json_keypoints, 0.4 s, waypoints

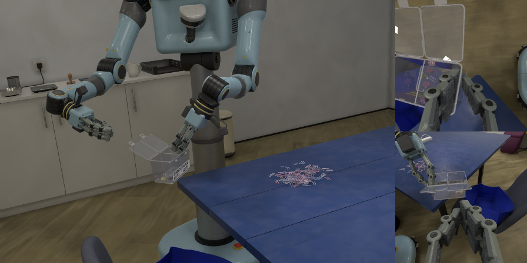R 593 -93 181, 15 90 -40, 99 -17 0, 0. L 516 98 107, 23 -53 -81, -97 -7 -24, 2. Camera 1722 669 548, -89 -37 -28, -36 93 -9
{"right": {"points": [574.5, -201.1, 229.2, 583.2, -91.0, 181.2, 602.9, -94.4, 181.1]}, "left": {"points": [488.1, 162.0, 204.5, 505.5, 97.4, 104.2, 526.9, 98.9, 109.5]}}

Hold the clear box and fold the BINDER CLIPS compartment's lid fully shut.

{"right": {"points": [576.6, -195.2, 226.6, 585.5, -85.3, 178.3, 605.2, -88.7, 178.2]}, "left": {"points": [490.2, 148.9, 200.1, 501.6, 82.6, 100.2, 521.1, 81.8, 105.0]}}
